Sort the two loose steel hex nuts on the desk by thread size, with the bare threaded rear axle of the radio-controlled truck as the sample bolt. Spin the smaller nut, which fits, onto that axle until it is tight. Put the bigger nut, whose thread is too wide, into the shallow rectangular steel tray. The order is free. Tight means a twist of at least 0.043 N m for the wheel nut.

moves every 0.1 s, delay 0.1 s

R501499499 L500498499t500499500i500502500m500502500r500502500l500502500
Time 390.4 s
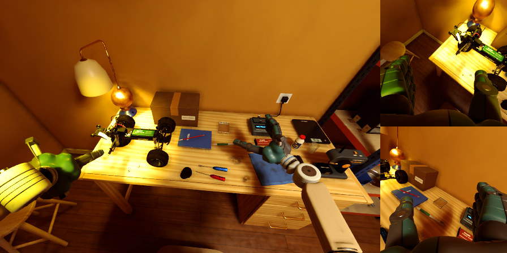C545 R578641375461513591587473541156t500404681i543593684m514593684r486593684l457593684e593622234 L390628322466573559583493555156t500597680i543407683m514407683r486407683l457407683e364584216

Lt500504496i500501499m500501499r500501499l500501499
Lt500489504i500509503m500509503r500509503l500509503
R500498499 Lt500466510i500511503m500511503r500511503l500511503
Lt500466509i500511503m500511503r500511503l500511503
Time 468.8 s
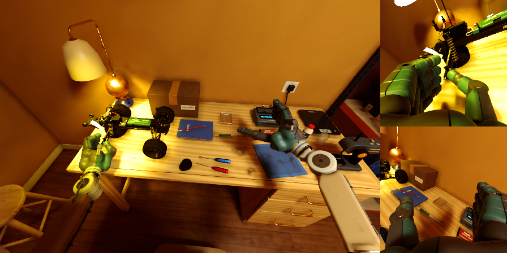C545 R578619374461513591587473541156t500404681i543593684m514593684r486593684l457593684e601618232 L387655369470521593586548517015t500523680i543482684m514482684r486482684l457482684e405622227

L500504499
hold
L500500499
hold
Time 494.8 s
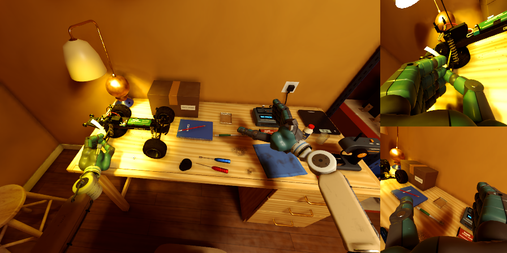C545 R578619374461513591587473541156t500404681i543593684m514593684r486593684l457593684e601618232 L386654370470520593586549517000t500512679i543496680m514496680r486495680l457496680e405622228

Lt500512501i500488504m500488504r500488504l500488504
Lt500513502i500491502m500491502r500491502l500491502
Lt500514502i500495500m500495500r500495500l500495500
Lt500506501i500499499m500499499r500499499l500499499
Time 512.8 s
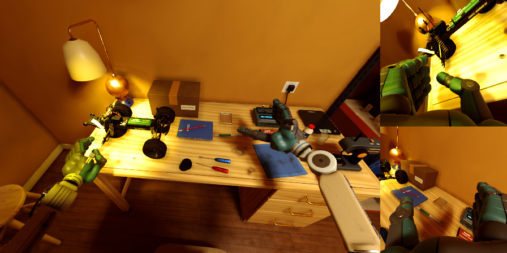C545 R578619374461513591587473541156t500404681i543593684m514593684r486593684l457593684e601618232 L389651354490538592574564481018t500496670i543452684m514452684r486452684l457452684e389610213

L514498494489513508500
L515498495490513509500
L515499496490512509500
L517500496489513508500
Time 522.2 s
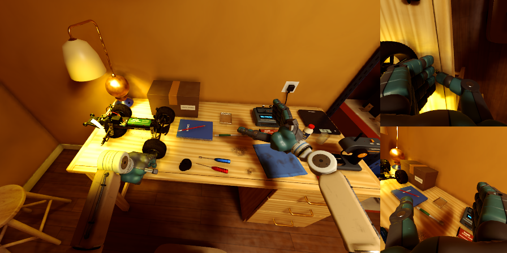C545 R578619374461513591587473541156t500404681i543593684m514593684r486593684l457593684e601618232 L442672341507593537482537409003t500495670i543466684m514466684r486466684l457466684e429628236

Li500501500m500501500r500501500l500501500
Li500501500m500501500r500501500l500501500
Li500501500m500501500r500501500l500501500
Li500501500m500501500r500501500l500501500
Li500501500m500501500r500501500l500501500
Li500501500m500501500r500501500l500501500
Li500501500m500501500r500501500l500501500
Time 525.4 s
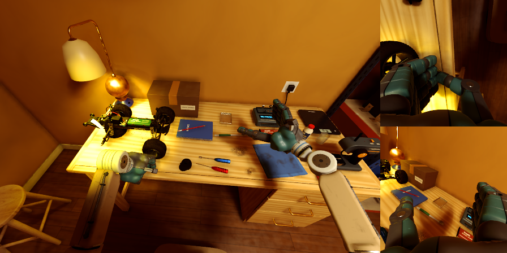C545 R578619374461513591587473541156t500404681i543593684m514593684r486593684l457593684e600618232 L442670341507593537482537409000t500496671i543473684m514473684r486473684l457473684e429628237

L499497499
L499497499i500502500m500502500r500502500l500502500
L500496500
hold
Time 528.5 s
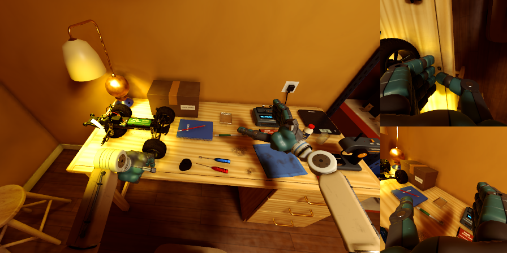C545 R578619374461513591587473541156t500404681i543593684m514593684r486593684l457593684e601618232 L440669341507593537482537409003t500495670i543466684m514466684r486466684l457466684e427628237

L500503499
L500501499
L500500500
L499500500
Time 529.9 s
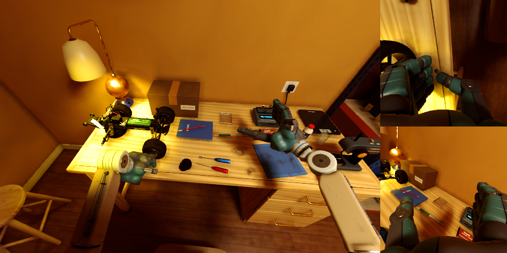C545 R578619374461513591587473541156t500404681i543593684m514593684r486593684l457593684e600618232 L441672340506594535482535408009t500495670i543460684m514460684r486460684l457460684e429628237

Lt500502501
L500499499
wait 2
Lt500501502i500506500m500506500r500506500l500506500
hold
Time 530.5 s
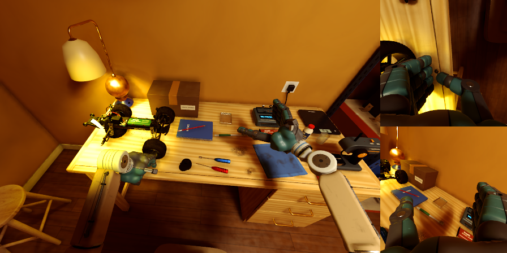C545 R578619374461513591587473541156t500404681i543593684m514593684r486593684l457593684e600618232 L441672340506594535482535408009t500496670i543460684m514460684r486460684l457460684e429628237

Lt500500502
hold
hold
Lt500501500
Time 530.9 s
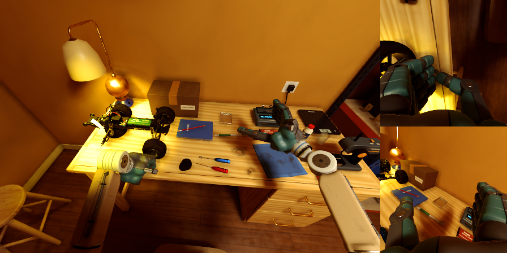C545 R578619374461513591587473541156t500404681i543593684m514593684r486593684l457593684e600618232 L441671340506594535482535408003t500495671i543466684m514466684r486466684l457466684e429628237

hold
Lt500502499
Lt500503499
Lt500504499
Li500500499m500500499r500500499l500500499
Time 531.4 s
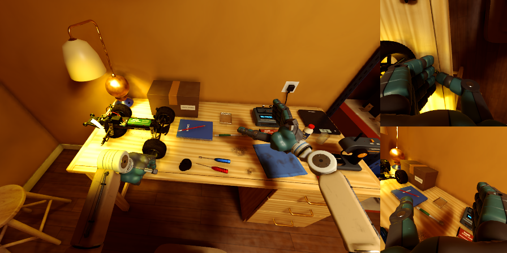C545 R578619374461513591587473541156t500404681i543593684m514593684r486593684l457593684e600618232 L441672340506594535482535408004t500496669i543466684m514466684r486466684l457466684e429628237

Lt500502500
Lt500498500
Lt500498500
hold
Lt500498500
hold
hold
Lt500500501i500501500m500501500r500501500l500501500
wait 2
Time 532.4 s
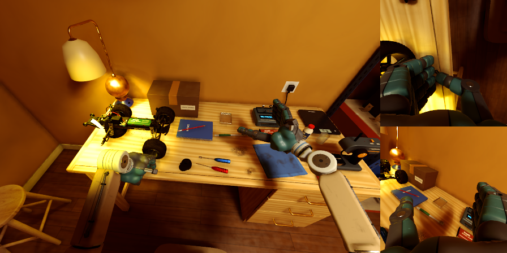C545 R578619374461513591587473541156t500404681i543593684m514593684r486593684l457593684e601618232 L441672340506594534482535408003t500495669i543467683m514467683r486467683l457467683e429628237

Li500501501m500501501r500501501l500501501
Lt500500501
Li500501500m500501500r500501500l500501500
Li500501501m500501501r500501501l500501501
hold
Lt500501500i500501500m500501500r500501500l500501500
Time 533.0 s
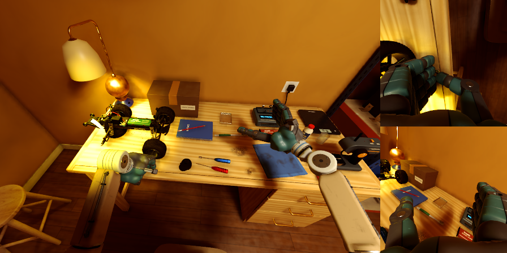C545 R578619374461513591587473541156t500404681i543593684m514593684r486593684l457593684e600618232 L441671340506594535482535408001t500495670i543468684m514468684r486468684l457468684e429628237

Li500502500m500502500r500502500l500502500
Li500503500m500503500r500503500l500503500
L499500499m500502500r500502500l500502500
Li500502500
hold
hold
Lt500499500
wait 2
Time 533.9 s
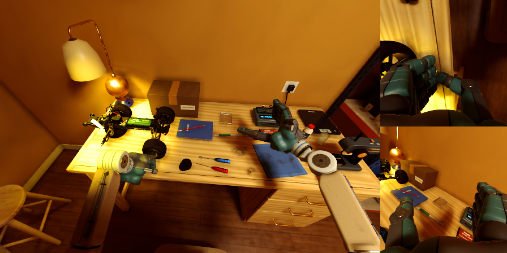C545 R578619374461513591587473541156t500404681i543593684m514593684r486593684l457593684e600618232 L441671340506593535482536408000t500496670i543470684m514470684r486470684l457470684e429628237

hold
Li500502500r500501500l500501500
Lt500500499
Li500503499r500501500l500501500
Lr500499500l500499500
hold
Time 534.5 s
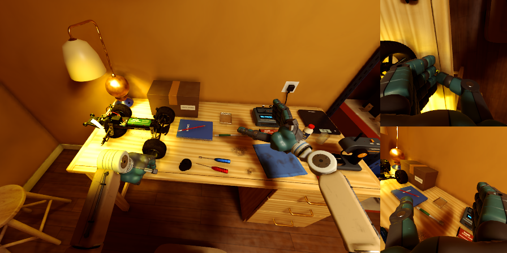C545 R578619374461513591587473541156t500404681i543593684m514593684r486593684l457593684e600618232 L441671340506593535482536408000t500495670i543470685m514470685r486470685l457470685e429628237

Li500501500r500501500l500501500
hold
Lr500501500l500501500
Lt500500501i500502500r500501500l500501500
Lr500501500l500501500
Lr500500501l500500501
Lr500499500l500499500
Li500503499r500499500l500499500
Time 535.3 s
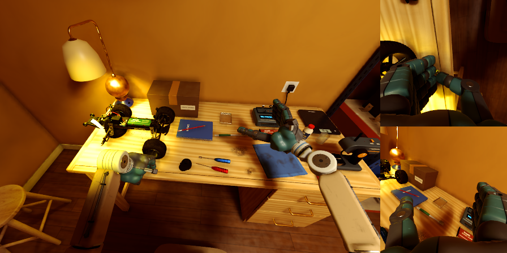C545 R578619374461513591587473541156t500404681i543593684m514593684r486593684l457593684e600618232 L441671340506593535482536408000t500496670i543470685m514470685r486470685l457470685e429628237

Li500501500r500501500l500501500
Lr500501500l500501500
Li500502500r500500499l500500499
Lr500499500l500499500
Li500501500r500501500l500501500
Li500502500r500499500l500499500
Lr500499500l500499500
Lr500499500l500499500
Li500503499r500499500l500499500
Lr500499500l500499500
Li500501500r500501500l500501500
hold
Lr500501500l500501500
Li500503500r500499500l500499500
Li500503499
hold
Li500501500r500501500l500501500
Lr500501500l500501500
Lr500501500l500501500
Li500503499r500499500l500499500
hold
Li500501500r500501500l500501500
Lr500500501l500500501
Lr500500501l500500501
Li500503499r500499500l500499500
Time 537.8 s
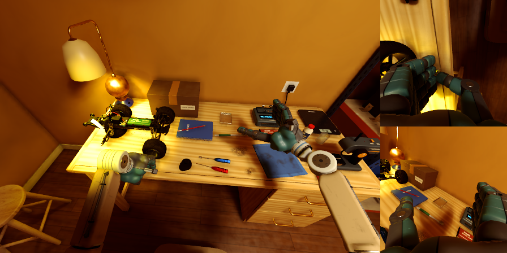C545 R578619374461513591587473541156t500404681i543593684m514593684r486593684l457593684e600618232 L441671340506593535482536408000t500496671i543469685m514469685r486469685l457469685e429628237

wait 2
Li500502500m500502500r500501500l500501500
Lr500500501l500500501
Li500503499m500501500r500499500l500499500
Li500503499
hold
Li500501500m500502500r500499500l501500500
Lr500500501
Li500503499m500501499r500499500l500499500
L499500499m500501500
L499500500i500501500m500502500r501500500l501500500
Lm500502500
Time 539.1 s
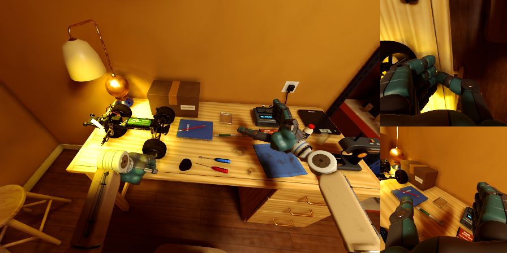C545 R578619374461513591587473541156t500404681i543593684m514593684r486593684l457593684e600618232 L441671340506593535482536408000t500496671i543470684m514470684r486470684l457470684e429628237

Li500501500
Lt500499499
hold
hold
Lt500499499
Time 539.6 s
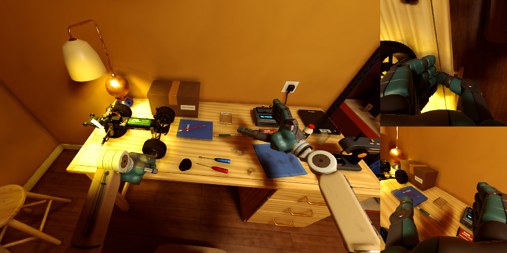C545 R578619374461513591587473541156t500404681i543593684m514593684r486593684l457593684e600618232 L441671341506593535482536408000t500495670i543470684m514470684r486470684l457470684e429628237

hold
hold
hold
hold
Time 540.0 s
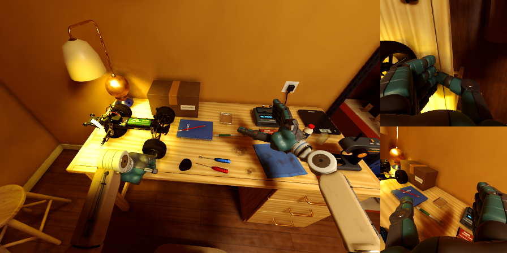C545 R578619374461513591587473541156t500404681i543593684m514593684r486593684l457593684e600618232 L441671341506593535482535408000t500495670i543470684m514470684r486470684l457470684e429628237

L499499499t500501500
hold
hold
hold
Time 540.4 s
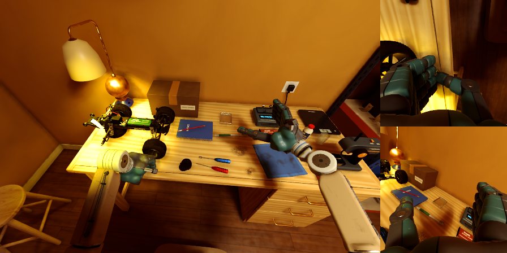C545 R578619374461513591587473541156t500404681i543593684m514593684r486593684l457593684e600618232 L441671340506594535482535408000t500495670i543470685m514470685r486470685l457470685e429628237

L499498499i500502500m500502500r500501500l500501500
hold
Lt500499500r500501500l500501500
Lm500502500r500501500l500501500
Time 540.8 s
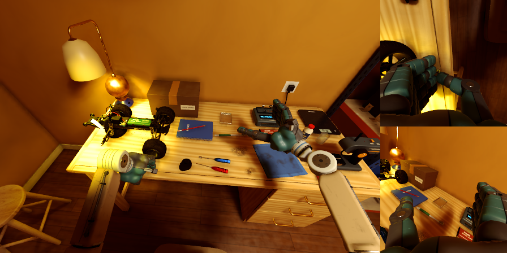C545 R578619374461513591587473541156t500404681i543593684m514593684r486593684l457593684e600618232 L441671340506594535482535408000t500496670i543471684m514471684r486471684l457471684e429628237

Lt500498500i500502500r500501500l500501500
Lr500502500l500502500
L499498499
Lm500502500
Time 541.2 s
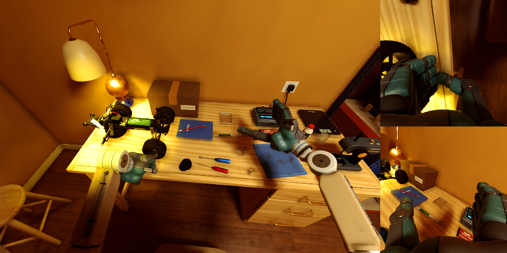C545 R578619374461513591587473541156t500404681i543593684m514593684r486593684l457593684e601618232 L441671340506594535482535408000t500496670i543471685m514471685r486471685l457471685e429628238

L499498499i500502500
Lt500497498r500502500l500502500
L500497499
L500497499
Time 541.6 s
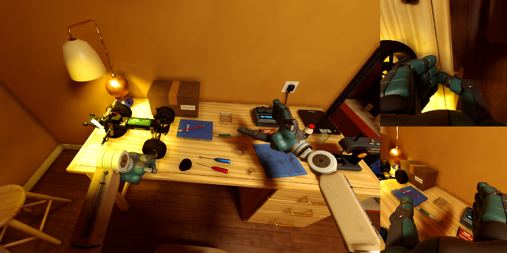C545 R578619374461513591587473541156t500404681i543593684m514593684r486593684l457593684e601618232 L441671340506594535482535408000t500496671i543472685m514472685r486472685l457472685e428628237

L499496500
L499496500
L499497499
hold
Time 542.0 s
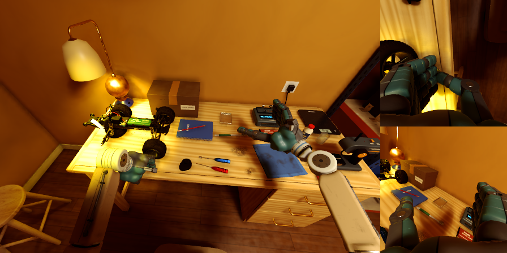C545 R578619374461513591587473541156t500404681i543593684m514593684r486593684l457593684e601618232 L441670340506594535482535408000t500496671i543472685m514472685r486472685l457472685e428628238

L500498499
hold
hold
L499487497501501500500
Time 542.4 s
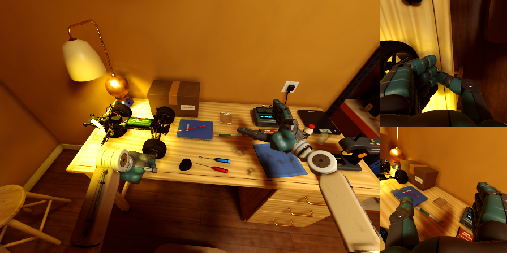C545 R578619374461513591587473541156t500404681i543593684m514593684r486593684l457593684e600618232 L441669340506594534482535408000t500496671i543472685m514472685r486472685l457472685e428628238

L500474496502503499500
L502464496503504498500
L505458498503505498500
L510454502503506498500
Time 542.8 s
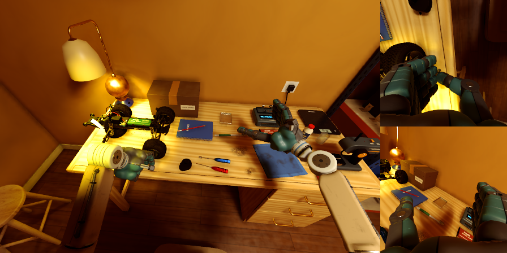C545 R578619374461513591587473541156t500404681i543593684m514593684r486593684l457593684e601618232 L442657339509592538478539410000t500496671i543472685m514472685r486472685l457472685e425628238

L515454507504506498500
L521456513504507498500
L526460519504507498500
L529467524504506498500
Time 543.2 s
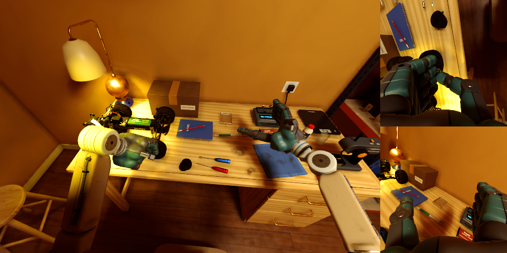C545 R578619374461513591587473541156t500404681i543593684m514593684r486593684l457593684e601618232 L450638344516589542471545416000t500496671i543472685m514472685r486472685l457472685e424627248

L532474527504506497500
L533481530504506498500
L534486532504505498500
L534491533504505498500
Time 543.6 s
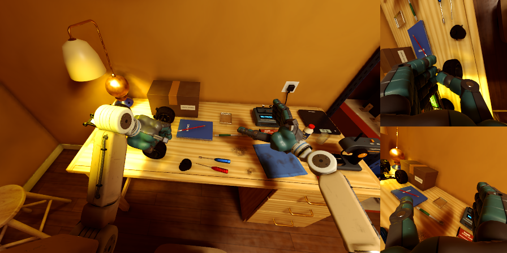C545 R578619374461513591587473541156t500404681i543593684m514593684r486593684l457593684e600618231 L465628357522587545465550421000t500496671i543472685m514472685r486472685l457472685e435624263

L534495534504505498500
L534499535504504498500
L534502536504504498500
L532505535504504498500
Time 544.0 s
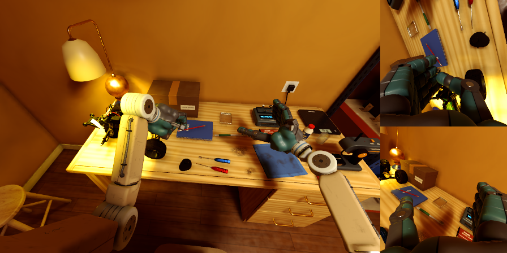C545 R578619373461513591587473541156t500404681i543593684m514593684r486593684l457593684e600618231 L481627373528584547460554426000t500496671i543472685m514472685r486472685l457472685e447619274

L531508534504504498500
L532511534504504498500
L531512534504504498500
L530514534504504498500
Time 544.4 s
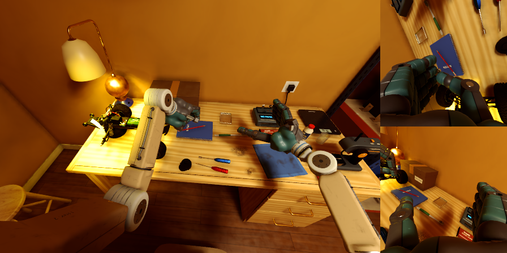C545 R577619373461513591587473541156t500404681i543593684m514593684r486593684l457593684e600618231 L496632388532581548457558431000t500496671i543472685m514472685r486472685l457472685e454614283

L530516533504503498500
L529518532504503498500
L527519530504504498500
L522518525504504497500
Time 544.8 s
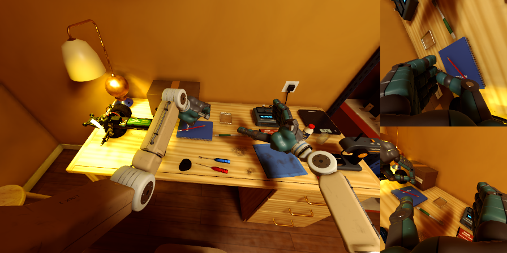C545 R577619373461513591587473541156t500404681i543593684m514593684r486593684l457593684e600618230 L510639404537579549454561436000t500496671i543472685m514472685r486472685l457472685e458605292

L517516520504503498500
L511512514503502498500
L507508508
L501504503
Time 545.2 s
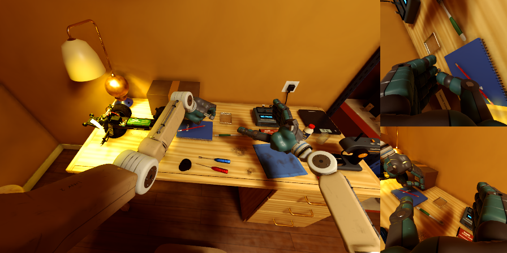C545 R577619373461513591587473541156t500404681i543593684m514593684r486593684l457593684e600618230 L517646412541576550452565441000t500496671i543472685m514472685r486472685l457472685e461597300

L498501499501500500500
hold
hold
hold
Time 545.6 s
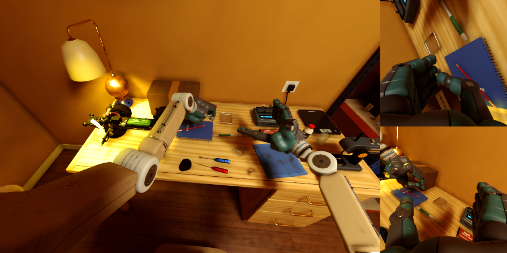C545 R577619373461513591587473541156t500404681i543593684m514593684r486593684l457593684e600618230 L518647413541576551452565441000t500496671i543472685m514472685r486472685l457472685e461597301

hold
L499498499
hold
R499497499e501502505 Le501498505
Re502504505 L499498498
L499498498
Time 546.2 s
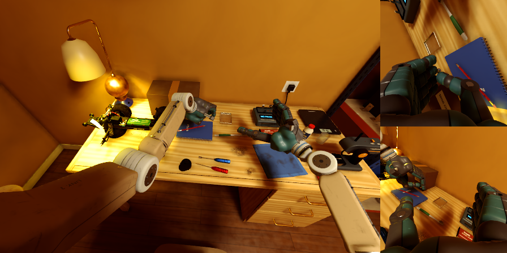C545 R577618373461513591587473541156t500404681i543593684m514593684r486593684l457593684e600618230 L518647413541576551452565441000t500496671i543472685m514472685r486472685l457472685e461596301

Re502505506 Le500502505
Re504508506 Le500506505
Re505509506 Le500507505
Re505508506 L499496499e500506505
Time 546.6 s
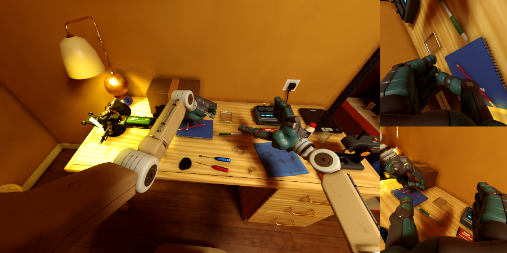C545 R577615373461513591587473542156t500404681i543593684m514593684r486593684l457593684e602617230 L518644413541576551452565441000t500496671i543472685m514472685r486472685l457472685e461597301

Re505508506 Le500507505
Re506509506 Le500508506
R499497499e507510507 Le500509506
Re508511507 Le500510506
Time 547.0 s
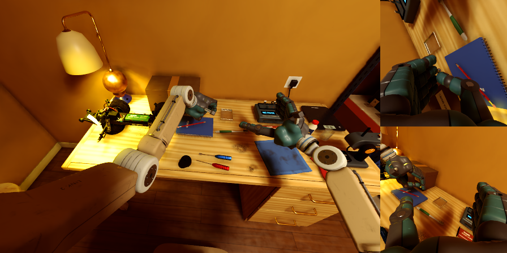C545 R577609372460513591587473542156t500404681i543593684m514593684r486593684l457593684e605615231 L518638412541576551452565441000t500496671i543472685m514472685r486472685l457472685e461596301

Re508511507 Le500511507
Re509511508 Le500511507
Re510512508 Le500512508
R499497499e510512508 Le500513508
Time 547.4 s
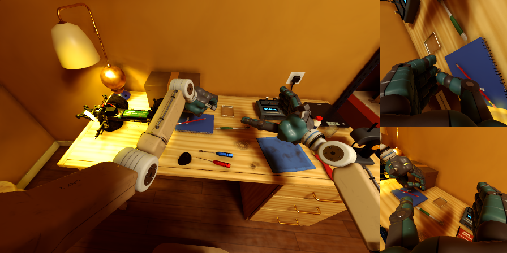C545 R577602372460513591587473542156t500404681i543593684m514593684r486593684l457593684e609612231 L518630411541576551452565441000t500496671i543472685m514472685r486472685l457472685e461596301

Re511511509 Le500514508
Re511511509 L499497499e500513509
R499497499e511510509 Le500512509
Re511510509 Le500512509
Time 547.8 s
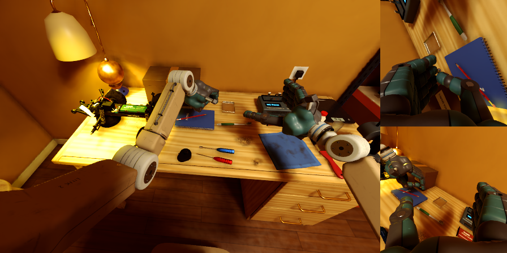C545 R577593371460513591587473542156t500404681i543593684m514593684r486593684l457593684e615608232 L517621410541576551452565441000t500496671i543472685m514472685r486472685l457472685e461594302

Re511509509 Le501512510
Re511509509 Le500512509
R500498499e511508509 Le501511510
Re511507509 Le500512510
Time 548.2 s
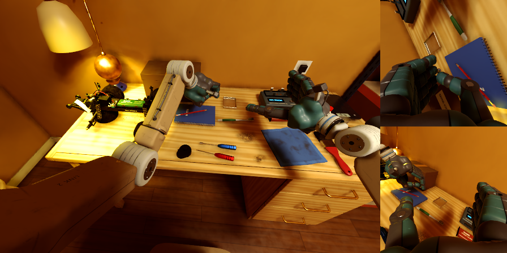C545 R577583369460513591587473542156t500404681i543593684m514593684r486593684l457593684e621602233 L517612409541576551453565441000t500496671i543472685m514472685r486472685l457472685e461592304

R499497498500501500500e511507509 Le500512510
R499497498e511506509 Le500511511
Re511505509 L499498498e500511510
Re511504509 Le500511510
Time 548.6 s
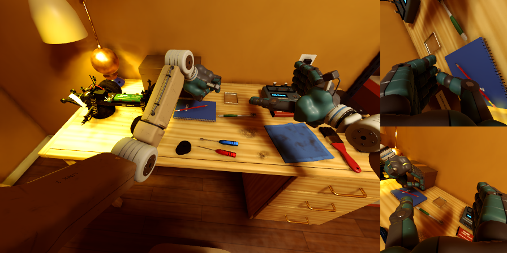C545 R577574367461514591587473541156t500404681i543593684m514593684r486593684l457593684e628594234 L517603407541576551453565441000t500496671i543472685m514472685r486472685l457472685e460590306

Re511503508 Le500510511
Re511502508 Le500510511
R499497498501500500500e511502508 Le500510511
Re511500507 Le500510511
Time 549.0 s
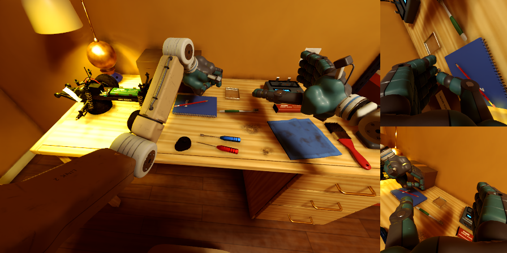C545 R576565365461514591587473542156t500404681i543593684m514593684r486593684l457593684e634584234 L517594405541576551453565441000t500496671i543472685m514472685r486472685l457472685e460587307

Re510499507 Le500510512
R500498499e510498507 Le500510512
Re510496506 Le500510512
Re509494505 L499499499e500510512
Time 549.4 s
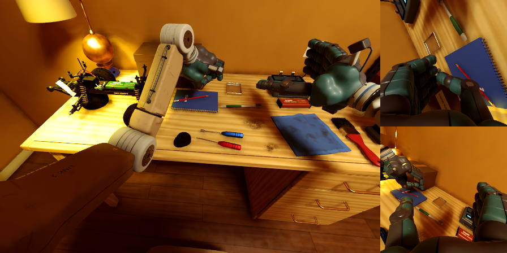C545 R576556363460513591587473542156t500404681i543593684m514593684r486593684l457593684e640571234 L517584403541576551453565441000t500496671i543472685m514472685r486472685l457472685e460583309

Re508492504 Le500509512
Re507491503 Le500508511
Re505492502 Le500506509
Re503493501 Le500505508
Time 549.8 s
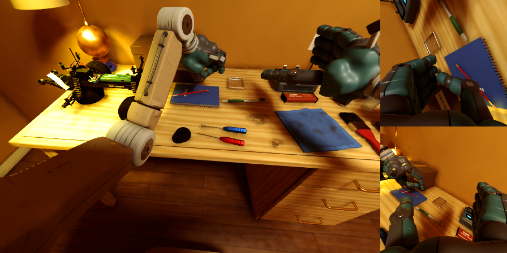C545 R576547361460514591587473542156t500404681i543593684m514593684r486593684l457593684e645554232 L517575400541576551453565441000t500496671i543472685m514472685r486472685l457472685e460579311

Re502493500 Le500504507
Re502493499 Le500504506
Re501492499 L499499499e500503505
R501498495e500492498 Le500503505
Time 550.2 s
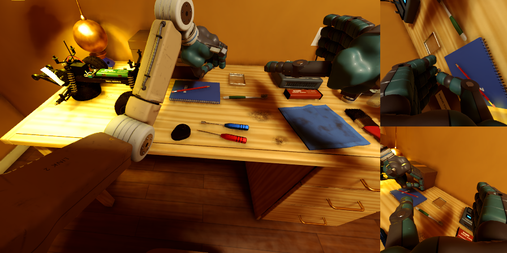C545 R576541359460513591587473542156t500404681i543593684m514593684r486593684l457593684e646541230 L516570398541576551453565441000t500496671i543472685m514472685r486472685l457472685e459576312

Re500493498 L499500499e500502504
Re500494498 Le501502503
Re500495499
Re500498499
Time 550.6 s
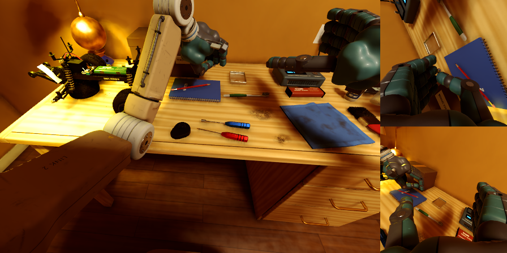C545 R575538358460513591587473542156t500404681i543593684m514593684r486593684l457593684e646533228 L516567397541576551453565441000t500496671i543472685m514472685r486472685l457472685e459575313

hold
hold
L510501504
L522504510499499501500
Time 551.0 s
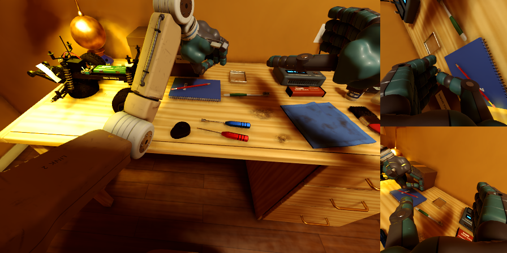C545 R575538358460513591587473542156t500404681i543593684m514593684r486593684l457593684e646531228 L516566397541576551453565441000t500496671i543472685m514472685r486472685l457472685e459574313

L532508514498497502500
L537511517497496502500
L539515518497496502500
R500498494 L539518517498496501500
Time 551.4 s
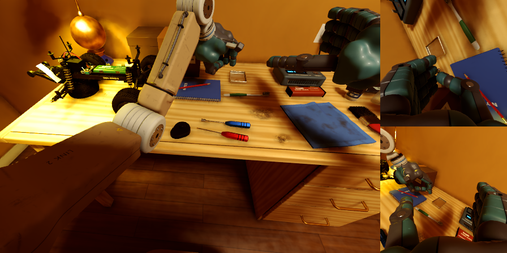C545 R575538358460513591587473542156t500404681i543593684m514593684r486593684l457593684e646532228 L529570403537579549453562437000t500496671i543472685m514472685r486472685l457472685e469566313

L532520514498496501500
L524519510498496501500
L516515506499497501500
L509511503500498501500
